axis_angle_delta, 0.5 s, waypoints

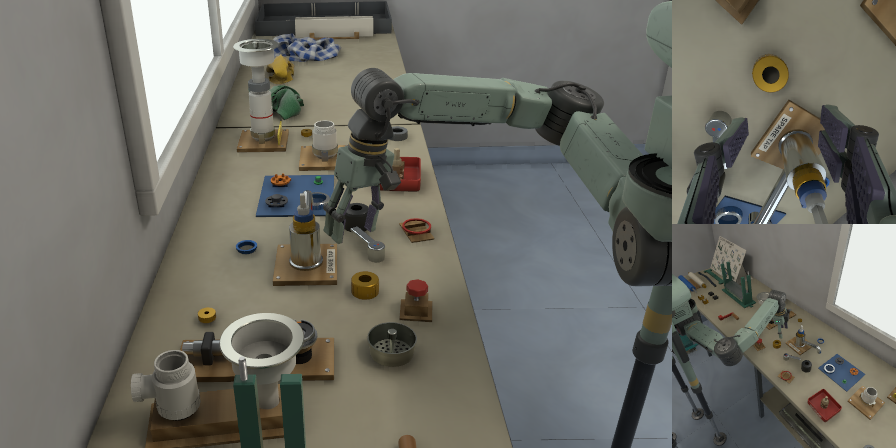R 608 -315 127, 16 -2 -99, 88 45 14, 69. Base. Camera 753 729 738, -10 -86 -50, -99 12 -2

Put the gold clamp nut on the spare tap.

position: -1.8 2.4 -5.0; rotation: -0.05 0.26 0.97 37.1
